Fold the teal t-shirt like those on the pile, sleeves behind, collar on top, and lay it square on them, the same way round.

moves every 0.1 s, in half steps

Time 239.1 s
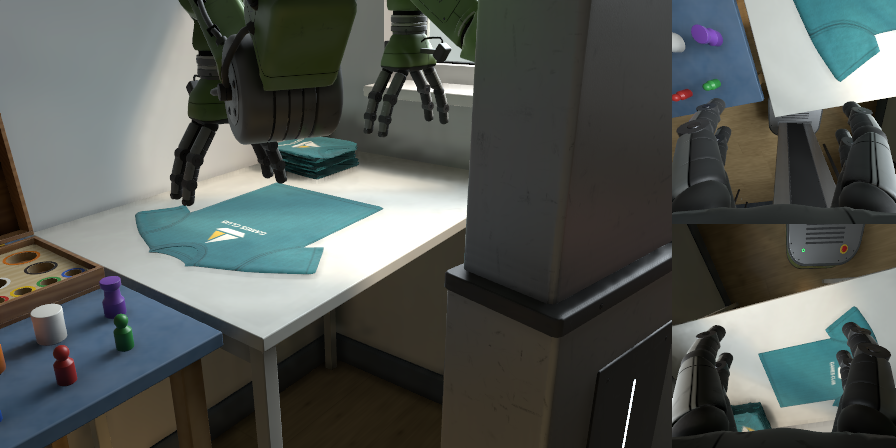C521 R535559517500600500422500437126t518426647i518574647m482574647r482426647e570523453 L467568458500600500578500563126t518574647i518426647m482426647r482574647e494525389

R502498498 L502498498
B501496503
B503486511
R502500500 L502500500 B506472522
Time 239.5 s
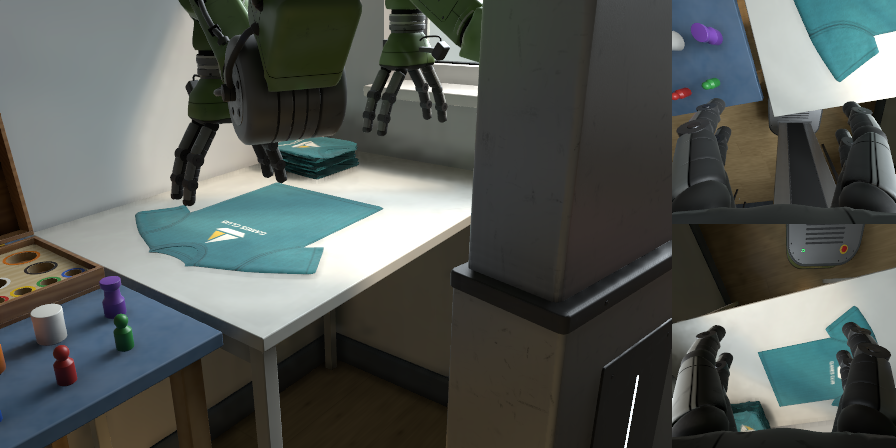C521 R535559518500600500424501436126t518426647i518574647m482574647r482426647e571523455 L467568458501600500576499564126t518574647i518426647m482426647r482574647e496525390

B509460531
B512451538
B513447541
B513448540
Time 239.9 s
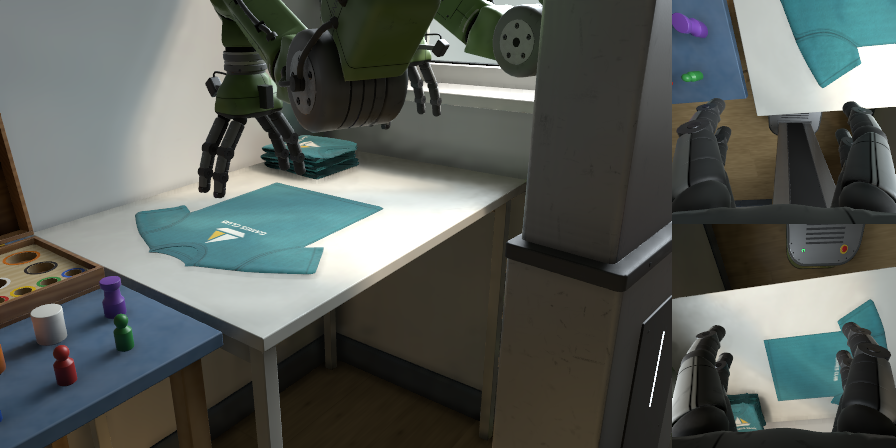C521 R536559532500600500430500429126t518426647i518574647m482574647r482426647e577523473 L474568466500600500570500571126t518574647i518426647m482426647r482574647e509525401

B511454536
B509463529
B506476519
B503490508
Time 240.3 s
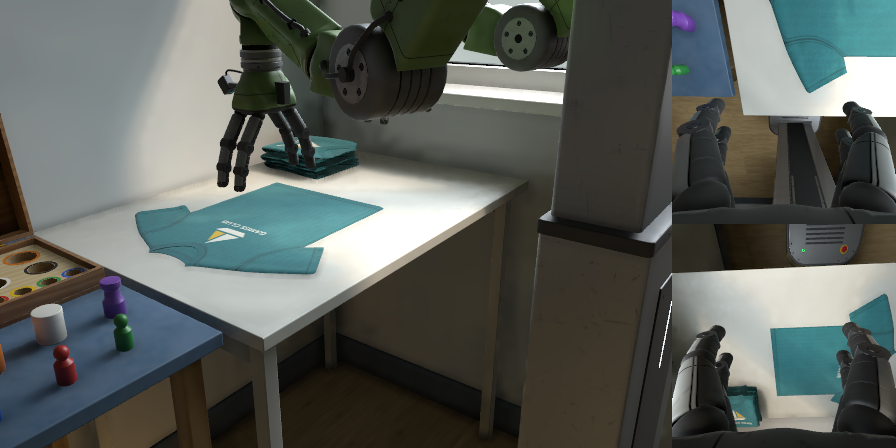C521 R534560545500600500437500423126t518426647i518574647m482574647r482426647e580523488 L479568474500600499563501577126t518574647i518426647m482426647r482574647e519525411

hold
hold
hold
hold
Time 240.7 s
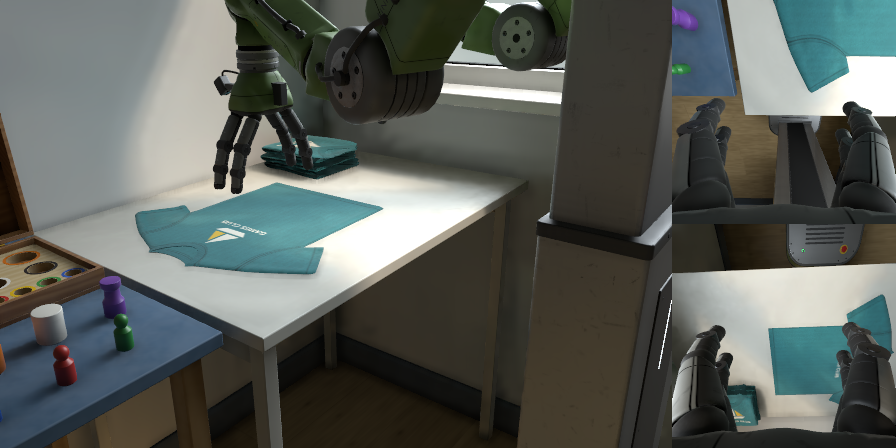C521 R533559543500600500437500423126t518426647i518574647m482574647r482426647e580523488 L478568472500600500563500577126t518574647i518426647m482426647r482574647e519525411

hold
hold
hold
hold
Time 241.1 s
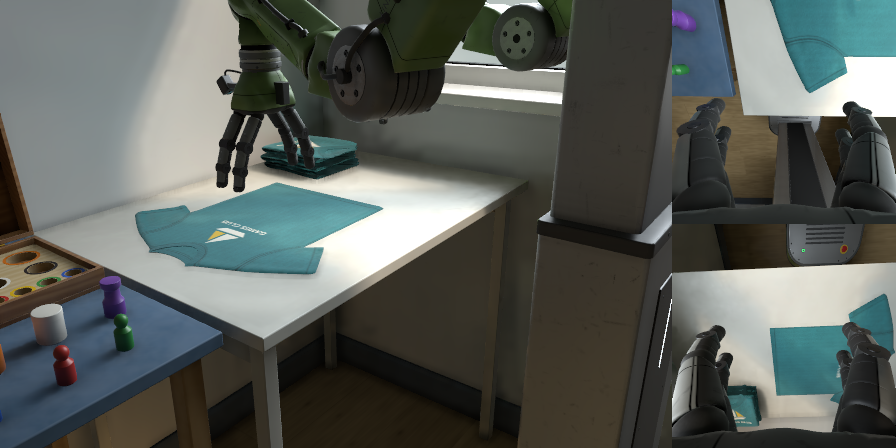C521 R534560545500600500437500423126t518426647i518574647m482574647r482426647e580523489 L479568474500600500563500577126t518574647i518426647m482426647r482574647e519525411

R500498494
hold
Rt500505500i500495500m500495500r500505500 Lt500494500i500506500m500506500r500494500
R500498502500498500500t500511500i500489500m500489500r500511500 L500500502500498500500t500489500i500511500m500511500r500489500
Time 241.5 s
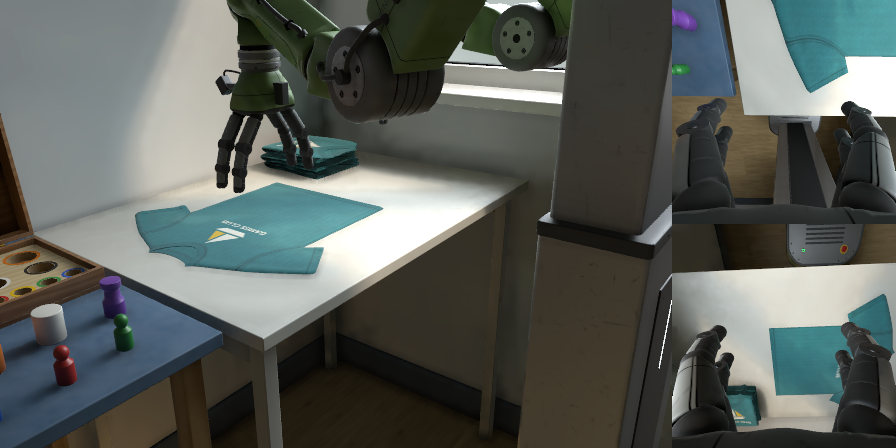C521 R534559544500600500437500423126t518427647i518572647m482572647r482428647e580523489 L478568473500600500563500577126t518572647i518428647m482428647r482572647e519525411

R498500504500494500500t500511500i500489500m500489500r500511500 L498500504500494500500t500489500i500512500m500512500r500488500
R496500506500490500500t500509499i500489499m500489499r500511499e498494502 L496500504500490500500t500491500i500511500m500511500r500489500
R494502506500488500500t500507500i500489500m500489500r500511500e496492504 L492500507500486500500t500494500i500511500m500511500r500489500
R492502507500484500500t500505500i500489500m500489500r500511500 L491502509500484500500t500495500i500511500m500511500r500489500
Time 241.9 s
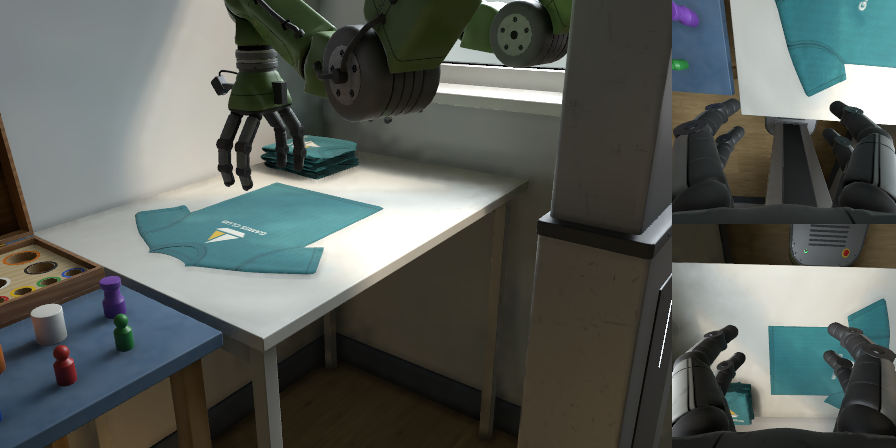C521 R533560546500600500443500418098t518442647i518555647m482555647r482445647e579522490 L477568475500600500557500582098t518558647i518445647m482445647r482555647e518525412

R491506509500480500500t500506500i500488500m500488500r500512500e494494506 L491506511500480500500t500495500i500511500m500511500r500489500
R489506513500478502500t500507500i500489500m500489500r500511500e493492508 L489506513500478500500t500493500i500511500m500511500r500489500
R489510515500476502500t500508500i500489500m500489500r500511500e491496511 L487508515500476502500t500492500i500511500m500511500r500489500
R487514517502472500500t500508500i500488500m500488500r500512500 L485510515502472502500t500491500i500512500m500512500r500488500
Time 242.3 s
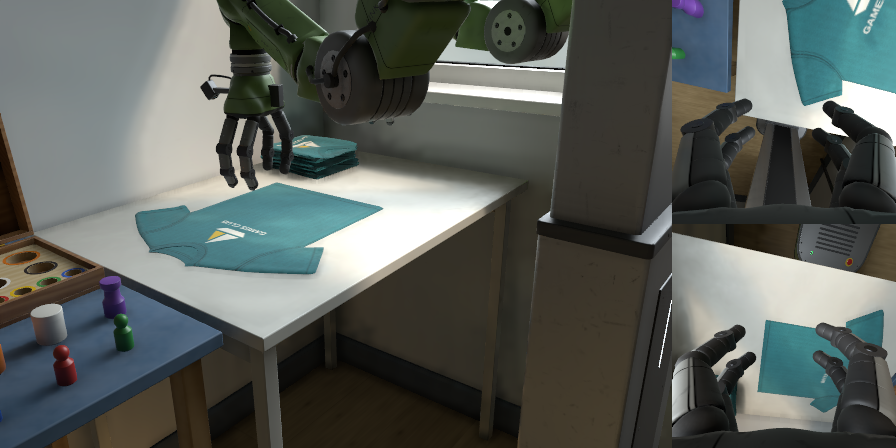C521 R530562548500600499455499411078t518449647i518544647m482544647r482456647e578520492 L475570477500600499545500589079t518551647i518456647m482456647r482544647e516526416

R485518517502470500500t500509500i500489500m500489500r500511500 L485514517502470500500t500491500i500511500m500511500r500489500
R485518517500468500500t500509500i500495500m500495500r500505500 L483514519500468500500t500491500i500505500m500505500r500495500
R483522517500466500500t500509500i500497500m500497500r500503500 L481518519500468500500t500492500i500504500m500504500r500496500
R483526519500466502500t500502500 L479520519500466500500i500501500m500501500r500499500
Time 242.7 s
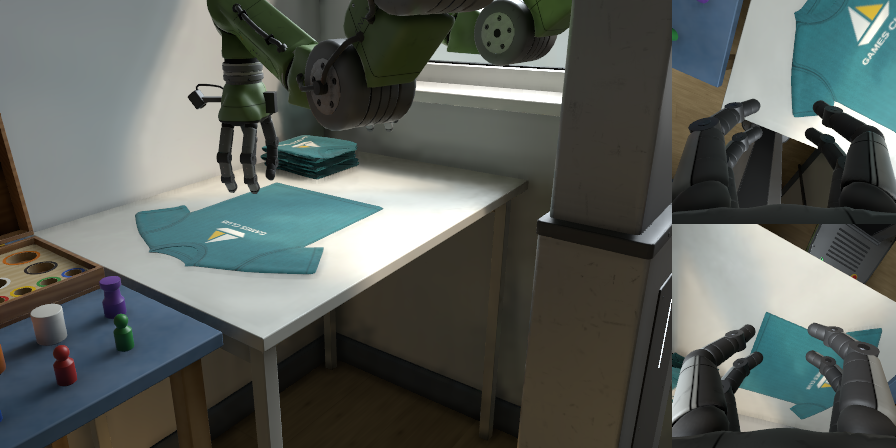C521 R526567553501600500480500402057t518462647i518534647m482534647r482466647e575521495 L470574482501600500520500598057t518539647i518466647m482466647r482534647e513529420

R481530519502464502500t500508499i500484497m500484497r500516497 L481524521500464500500t500492499i500515497m500515497r500485497
R483532519502464502500t500502500i500499500m500499500r500501500 L481526521502464502500t500498500i500501500m500501500r500499500
R481534519500464500500t500502500i500499500m500499500r500501500 L481528521502464502500t500496499i500503499m500503499r500497499
R481538521500462500500t500502500i500507501m500507501r500493501 L479530521502462500500t500499500i500494501m500494501r500506501
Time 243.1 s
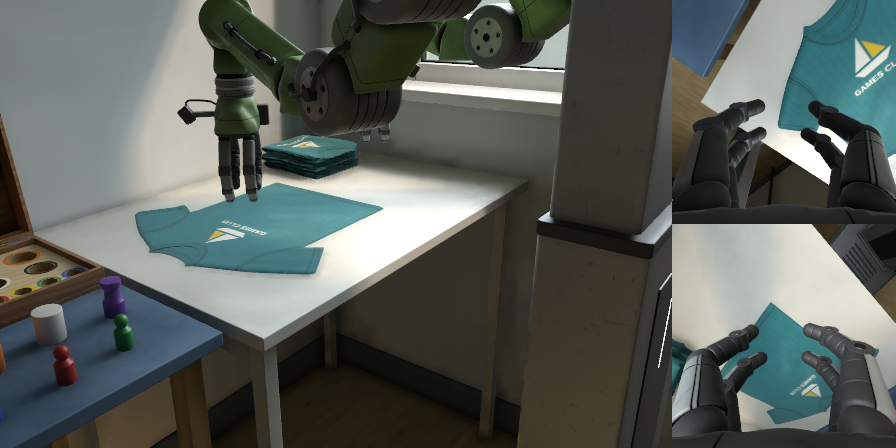C521 R522574558501600499507499400049t518465647i518530646m482530646r482470646e572523499 L466580487500600500494500600047t518534646i518471646m482471646r482529646e510531424

R481540521502462502500t500502500 L479532523500462500500
R481542521502462502500 L479536523500462500500
R481542521502464500500 L479536521502462502500
R481544521500464500500 L479536519502464502500
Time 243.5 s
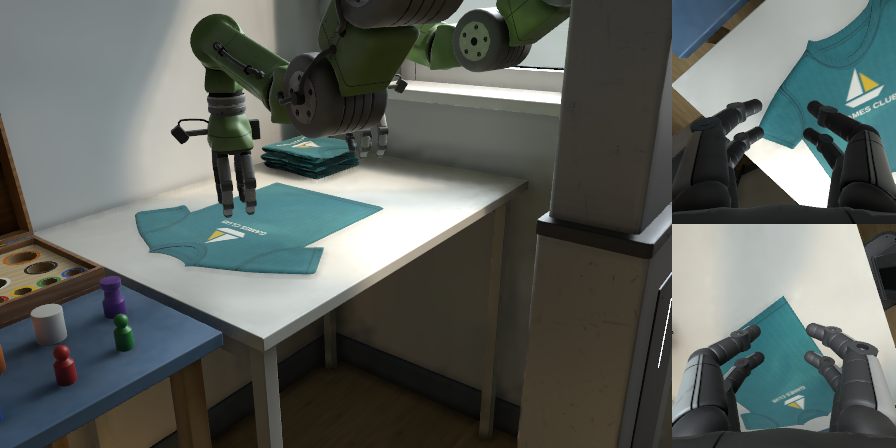C521 R518583563501600500534500406050t518467646i518533647m482533647r482467647e568525503 L461588492500600500466500594050t518533646i518468647m482468647r482532647e506533429

R483544519500466502500 L481536519500466502500
R485544519502466502500 L481536519500466500500
R485544517502468502500 L483536519502466500500
R485542515502470502500 L483534517502468502500
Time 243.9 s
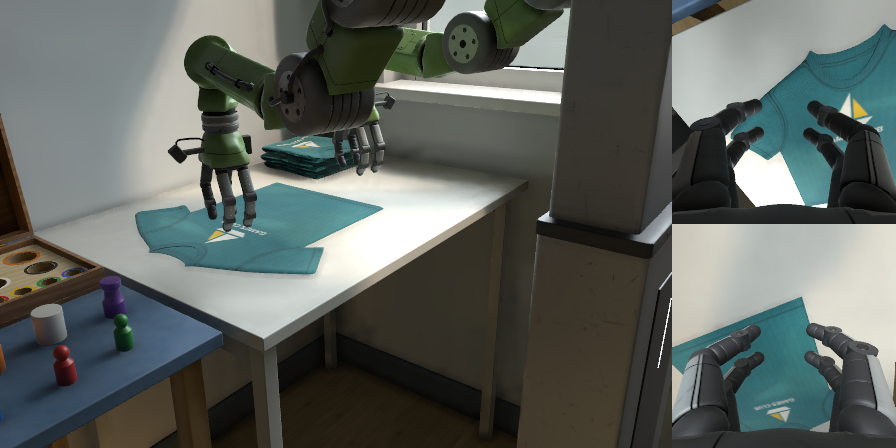C521 R514593567500600500555500417051t518467646i518533647m482533647r482467647e564526507 L457596497501600500444501583050t518533646i518467647m482467647r482533647e503533434

R487540515500472502500 L485532515500472502500
R487538515500474500500 L485530515500474500500
R489534513502476500500 L487528515502476500500
R491530511502478500500 L489526511502478502500
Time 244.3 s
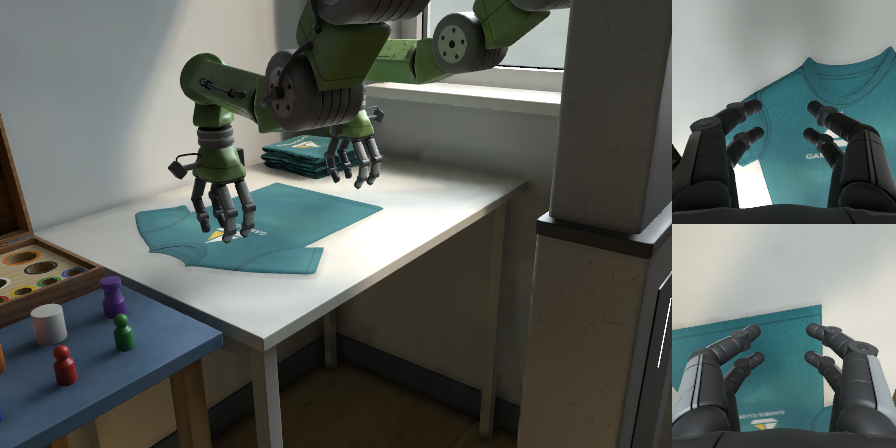C521 R511601570501600500570500428051t518467646i518533647m482533647r482467647e561526511 L454603500501600500430500571050t518533646i518467647m482467647r482533647e500533438

R493526508502482502500 L491522509502482502500
R492522507500486502500 L494518506500486500500
R496516504500490500500 L494510504500490500500
R498508502500494500500 L498508502500494500500
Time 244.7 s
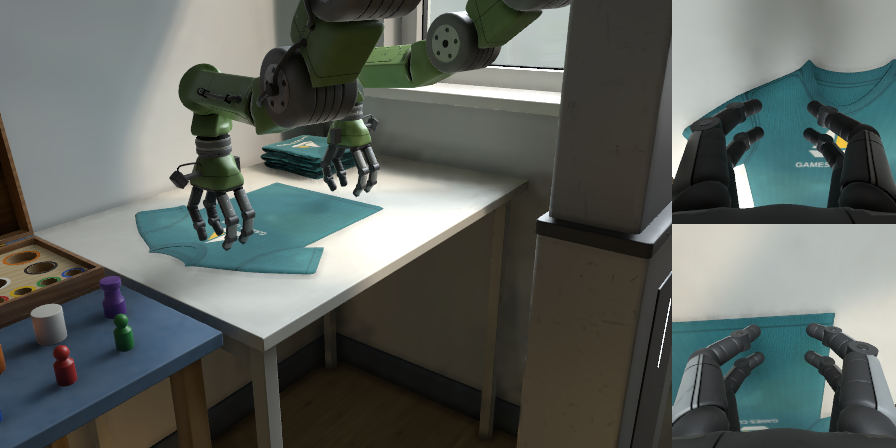C521 R510606572500600500576500435051t518467646i518533647m482533647r482467647e559526514 L453606502500600500423500564050t518533646i518467647m482467647r482533647e498532440

R500504500502496500500 L498504500502496500500
hold
hold
L502498498
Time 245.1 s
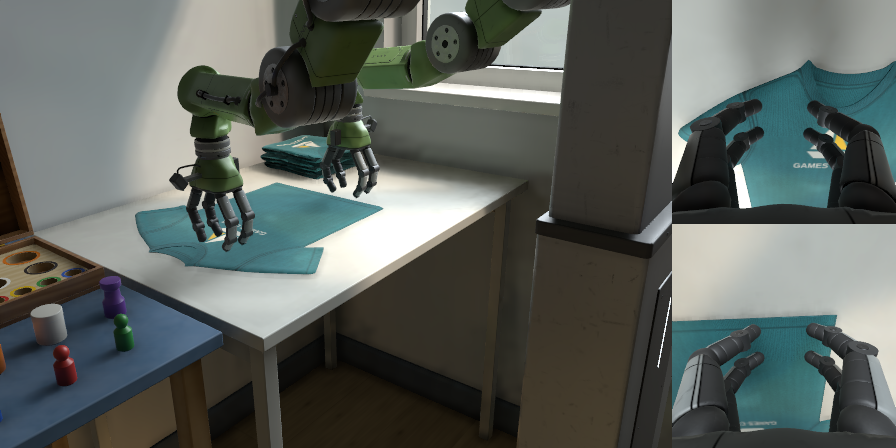C521 R510606572500600501577500437051t518467646i518533647m482533647r482467647e559526514 L452607502500600500423500563050t518533646i518467647m482467647r482533647e497532440

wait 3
L502498498
R502498496
hold
hold
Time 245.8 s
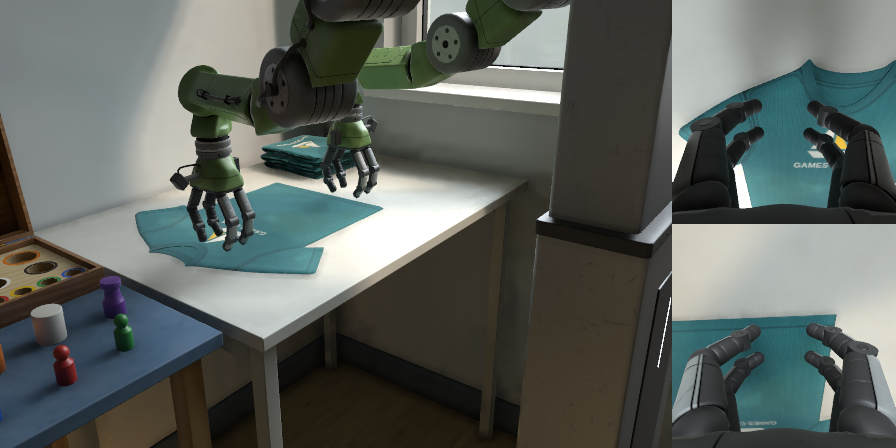C521 R510606572500600501577500436051t518467646i518533647m482533647r482467647e559526514 L453607502500600500423500563050t518533646i518467647m482467647r482533647e498532440

hold
hold
L502500496
R500502496 L502502494
R502504496 L502504494
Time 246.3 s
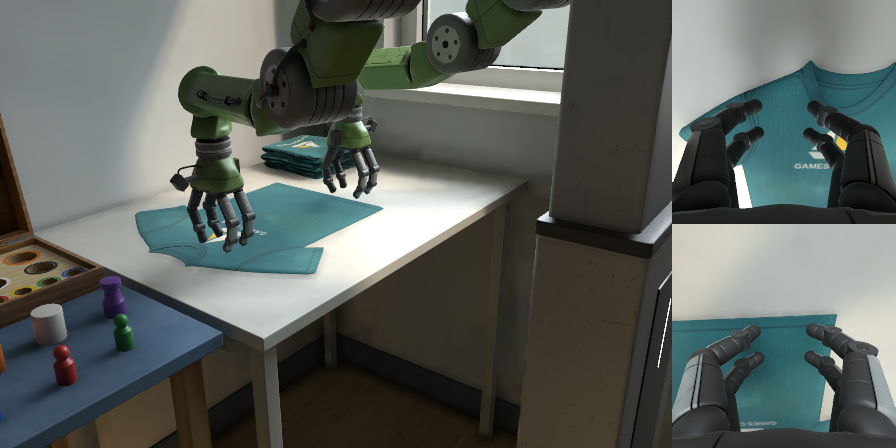C521 R510607572500600501577500436051t518467646i518533647m482533647r482467647e559526514 L453607502500600500423500563050t518533646i518467647m482467647r482533647e498532440

R502508494498500502500 L504508494
R502512496 L504512494
R500516496 L504516494498500502500
R500518496 L502518494
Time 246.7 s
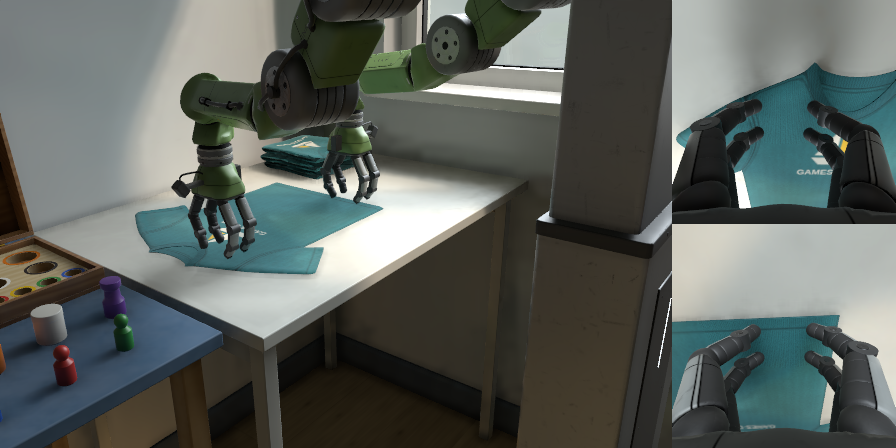C521 R510610571500600500577500436051t518467646i518533647m482533647r482467647e559527514 L453610501500600500423500563050t518533646i518467647m482467647r482533647e498533439

R502520494 L504520494
R502518496 L502518496
R502512496 L504514496
R500508496 L502508496
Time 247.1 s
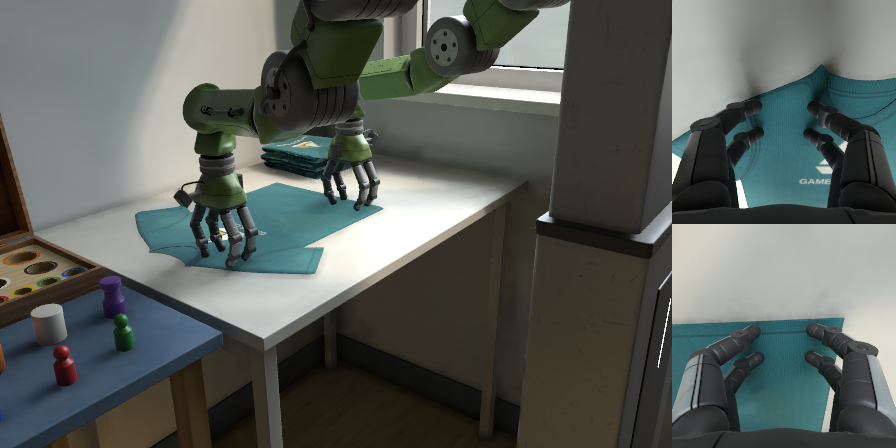C521 R510614571500600500577500436051t518467646i518533647m482533647r482467647e558528514 L454614500500600499423500563050t518533646i518467647m482467647r482533647e498533440

hold
hold
hold
R502504498 L500502498m500499500
R502506498 L500506498
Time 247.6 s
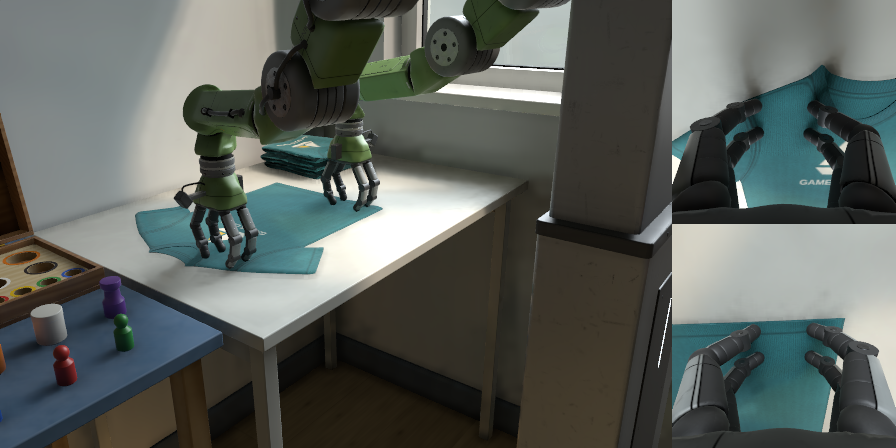C521 R510614571499600500577500436051t518467646i518533646m482533647r482467647e558528514 L454614500500600500423500563050t518533646i518467647m482467647r482533647e498533440

hold
Lr500501500
hold
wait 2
R502504498t500505500i500495500m500495500r500505500 L502502498t500495500i500505500m500504500r500496500
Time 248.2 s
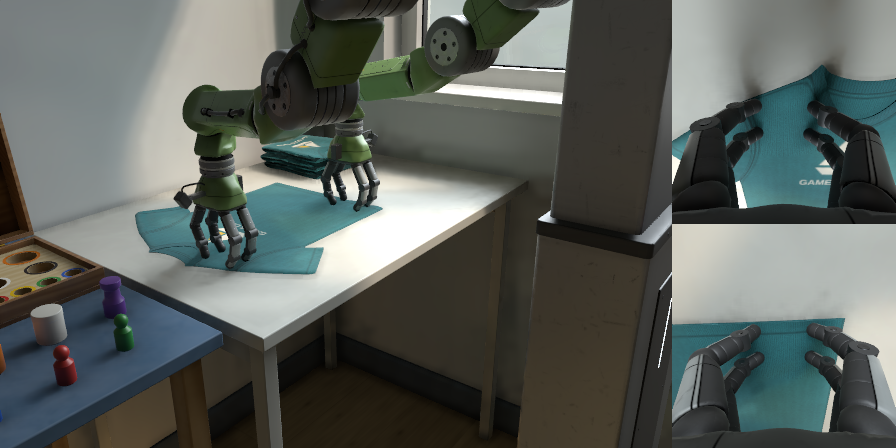C521 R510614571499600500577500436050t518467646i518533646m482533646r482467646e558528515 L453614500500600500423500563050t518533646i518467647m482467646r482532646e498533440

R502502498
Rt500505500 Lt500495500i500505500m500505500r500495500
Rt500505500i500495500m500495500r500505500 Lt500495500i500505500m500504500r500496500
Rt500505500i500495500m500495500r500505500 Lt500495500i500505500m500504500r500496500
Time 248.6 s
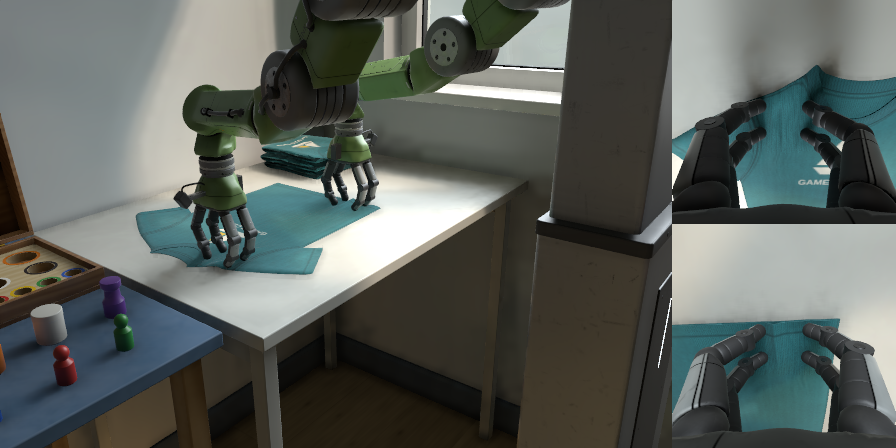C521 R510614571499600500577500436039t518473647i518528646m482528646r482473646e558528515 L453614500500600500423500563038t518527647i518473647m482471646r482528646e498533440

Rt500505500m500495500r500505500 Lt500495500i500505500m500504500r500496500
Rt500505500i500496500m500495500r500505500 Lt500495500i500505500m500504500r500496500
Rt500505500i500496500m500495500r500505500 Lt500495500i500505500m500504500r500496500
Rt500505500i500496500m500495500r500505500 Lt500495500i500505500m500504500r500496500
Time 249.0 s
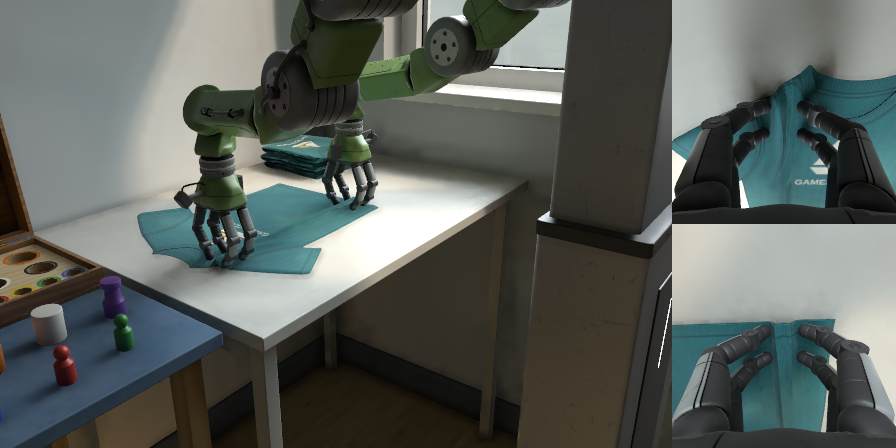C521 R510614571499600500577500436028t518479646i518523646m482523646r482478646e558528515 L453614500499600500423500563027t518521647i518478647m482475646r482524646e498533440

Rt500505500i500496500m500495500r500505500 Lt500495500i500505500m500504500r500496500
Rt500505500i500496500m500495500r500505500 Lt500495500i500505500m500504501r500496501
Rt500505500i500496500m500495500r500505500 Lt500495500i500505500m500504501r500496501
Rt500505500i500496500m500495500r500505500 Lt500495500i500505500m500504500r500496500
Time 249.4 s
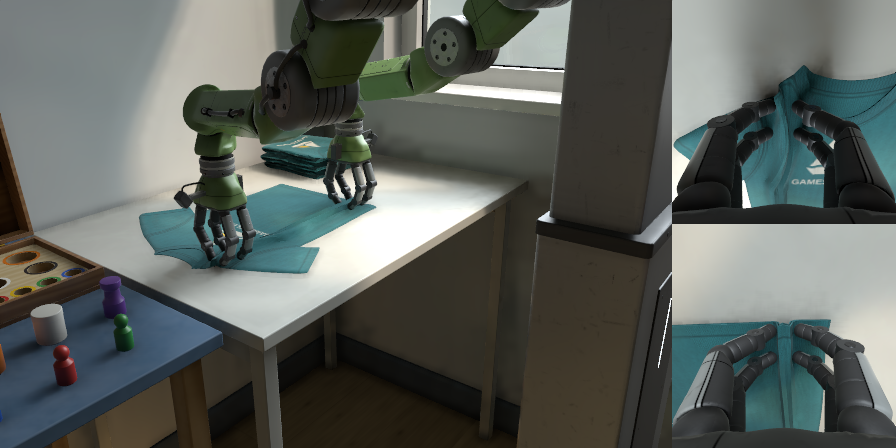C521 R510614571499600500577500436018t518485646i518519646m482517647r482484646e558528515 L453614500499600500423500563015t518515647i518484647m482480647r482519647e498533440

Rt500505500i500496500m500495500r500505500 L502502496t500495500i500505500m500505500r500495500
Rt500505500i500496500m500495500r500505500 Lt500495500i500505500m500505500r500495500
Rt500505500i500496500m500495500r500505500 Lt500495500i500506500m500505500r500495500
Rt500505500i500496500m500495500r500505500 Lt500494500i500506500m500505500r500495500
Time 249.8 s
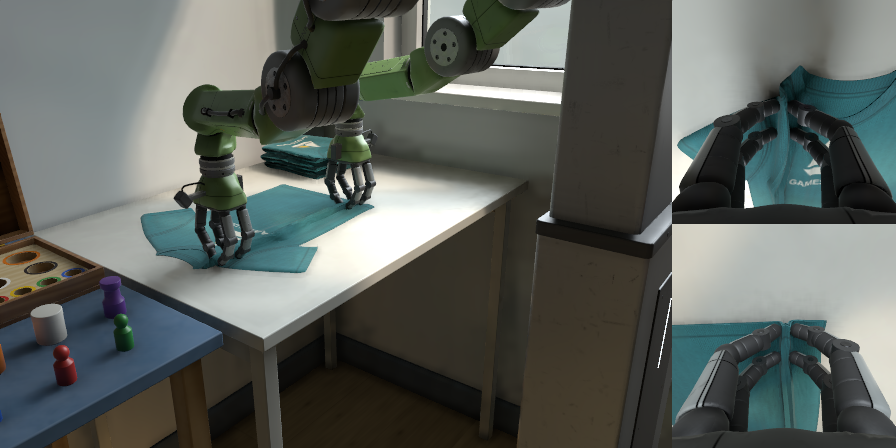C521 R510614571499600500577501436008t518491647i518515646m482512647r482489647e558528515 L453614500499600500423500563006t518510647i518489647m482485647r482514647e498533440

Rt500505500i500496500m500495500r500505500 Lt500494499i500506499m500505500r500495500
Rt500505500i500496500m500494500r500505500 Lt500493499i500507499m500505500r500495500
Rt500506500i500495500m500494500r500506500 Lt500498499i500503499m500505500r500495500
Rt500507499i500494500m500493499r500507499 Lm500505500r500495500
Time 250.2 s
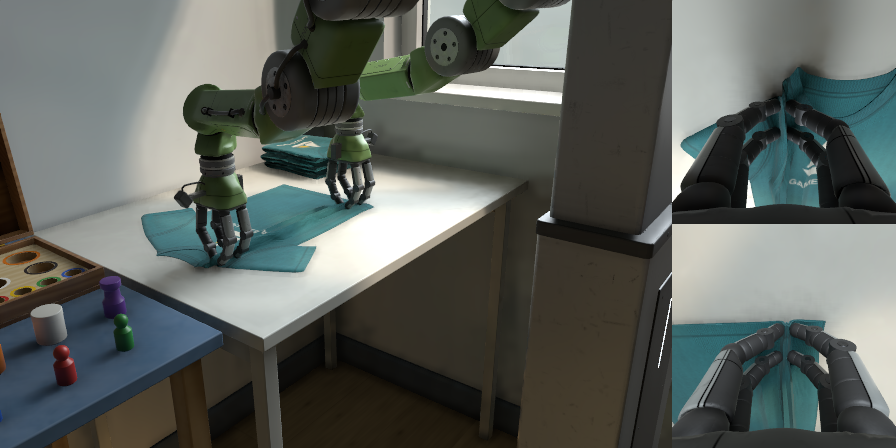C521 R510613571499600500577501436004t518494648i518514648m482511648r482491648e558528515 L454614500499600500423500563003t518508648i518489648m482489647r482509647e498533440

Rt500501499m500497499r500508499 Lm500506500r500494500
Rt500511495i500487494m500485493r500515493 Lm500507499r500494499
R504506496t500524486i500468482m500467480r500533480 Lm500503499r500493499
Rt500535476i500455467m500453464r500545463 Lt500490495i500515493m500515493r500485493
Rt500536474i500452463m500451460r500548459 Lt500477488i500533481m500533480r500468480
Lt500467478i500546465m500546464r500456464
Lt500466476i500547462m500548461r500454461
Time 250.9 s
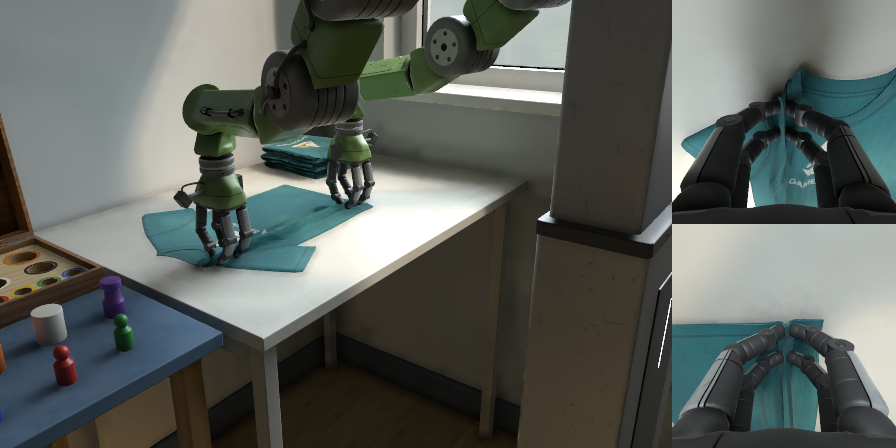C521 R510614571499600500577501436001t518496647i518512647m482510647r482493648e558528515 L453614500500600500423500563001t519507646i518490647m482490647r482507647e498533440

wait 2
R504500498 L500500498
R502496498 L500496498
R502490498 L498488500
R500480500 L498478500
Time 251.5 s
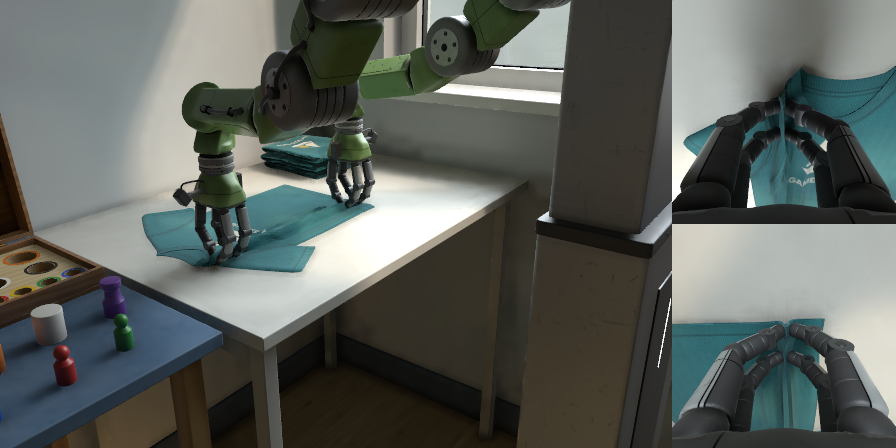C521 R510612571500600500577500436001t518496647i518512647m482510647r482493648e558528514 L453612500500600500423500563001t519506646i518490647m482490647r482507647e498533440

R498470502 L498470500
R498466502 L498468500
R498462500 L496462502
R496458502 L496458502
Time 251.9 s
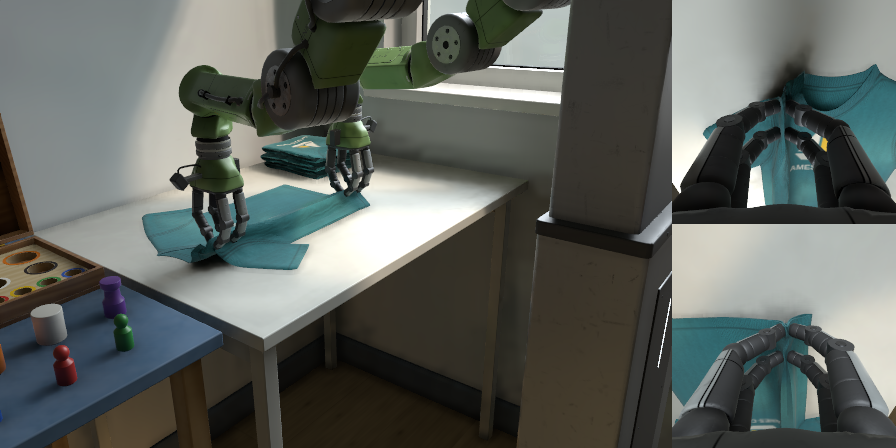C521 R509605571499600500577500436001t518496647i518512647m482510647r482493648e559527514 L452605501499600500423500563001t519506646i518490647m482490647r482507647e498532439

R494454504 L494454504
R496452504 L494454502
R496450502 L494450502
R496448502 L494448502
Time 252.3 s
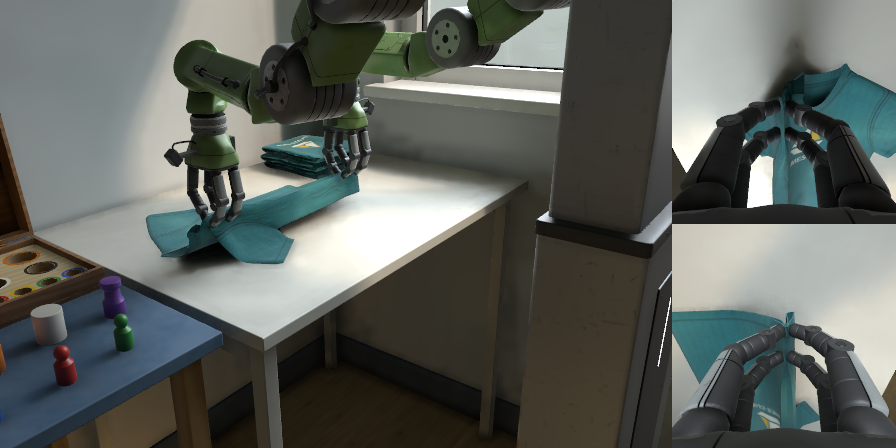C521 R508595572499600500577501436001t518496647i518512647m482510647r482493648e559524514 L451595502499600500423500563001t519506646i518490647m482490647r482507647e498531440

R494448502 L494448504
R494450504 L494450504
R494450504 L494450504
R496452502 L494452502
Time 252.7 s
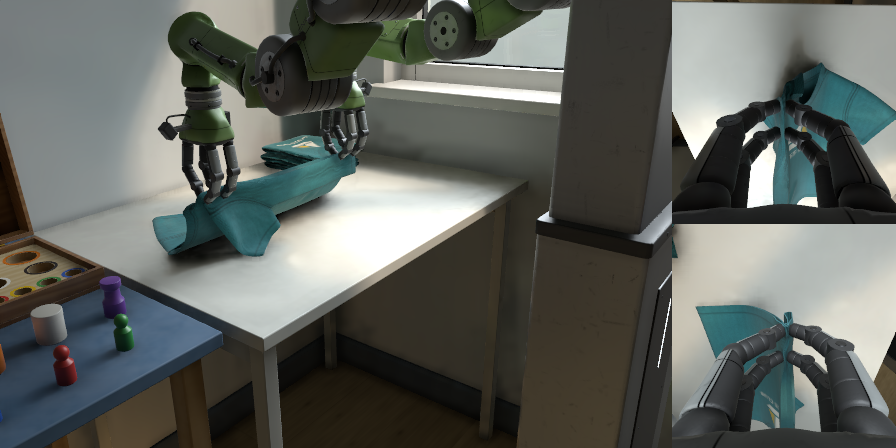C521 R507586573499600500577501436001t518496647i518512647m482510647r482493648e558521515 L450586503499600500423500563001t519506646i518490647m482490647r482507647e496528441

R496454502 L494454502
R496456502 L496456502
R498458502 L496460502
R498464502 L496464500
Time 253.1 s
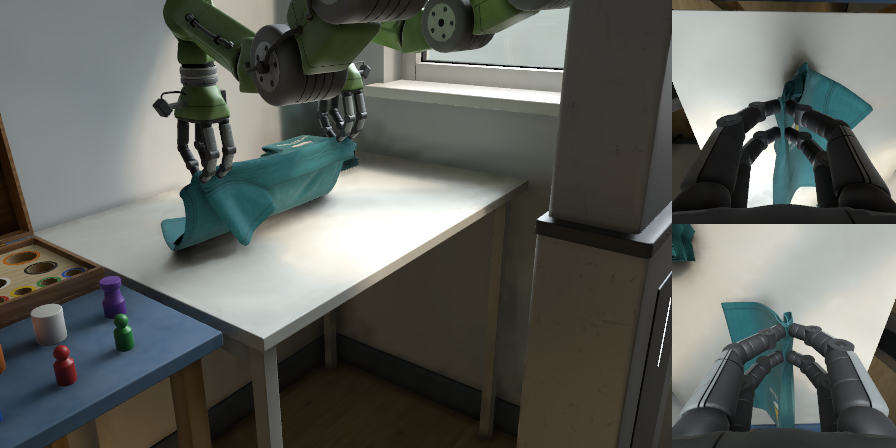C521 R506576574499600500577500436001t518496647i518512647m482510647r482493648e557518516 L448576504499600500423500563001t519506646i518490647m482490647r482507647e495526443

R498470502 L496470500
R498476502 L498476500
R500482500 L498482500
R500488498 L500488500
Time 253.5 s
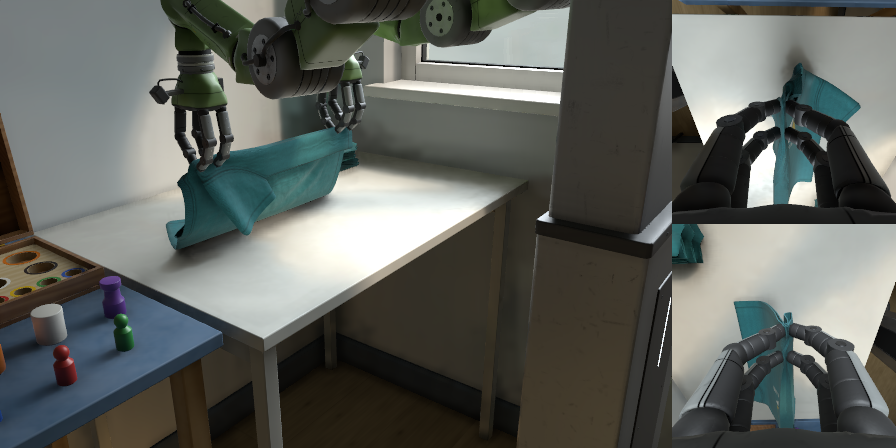C521 R505572575499600500577500436001t518496647i518512647m482510647r482493648e556516516 L448572505500600500423500563001t519506646i518490647m482490647r482507647e494524444

hold
hold
R502498498
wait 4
R504502496 L504502494
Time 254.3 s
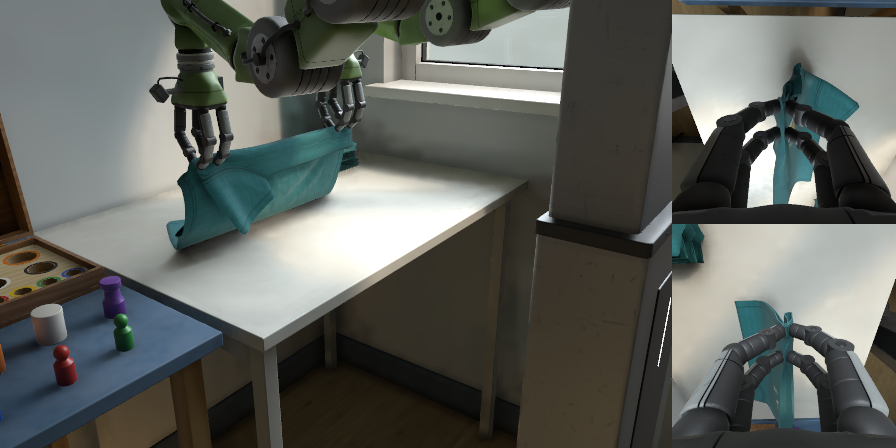C521 R505572575499600500577500436001t518496647i518512647m482510647r482493648e556516517 L448572505500600500423500563001t519506646i518490647m482490647r482507647e494523444

R508508493 L507506492
R509512491502500502500 L509510489502500502500
R511512489 L511512489
R513512487502500502500 L511514489502500502500
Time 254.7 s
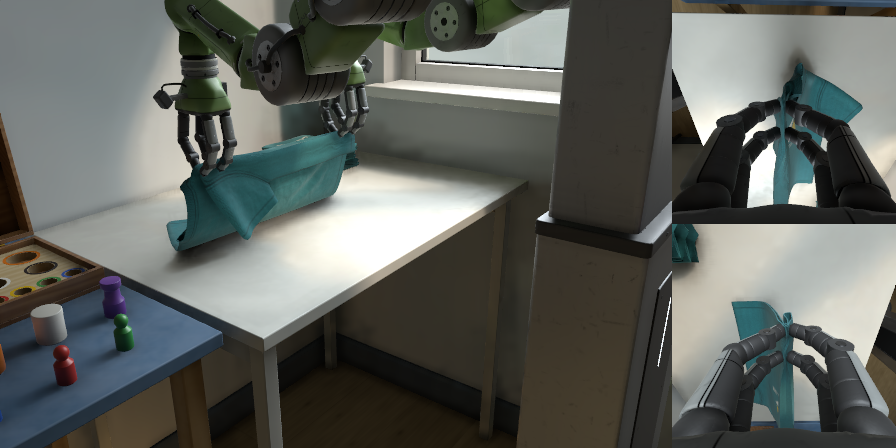C521 R507574574499600500577501436001t518496647i518512647m482510647r482493648e558518515 L449574503499600500423499563001t519506646i518490647m482490647r482507647e496525442

R513514487502500502500 L513516489502500502500
R513518487502500502500 L513518487502500504500
R515520487502500502500 L515520485
R517520487502500504500 L515520485502500502500
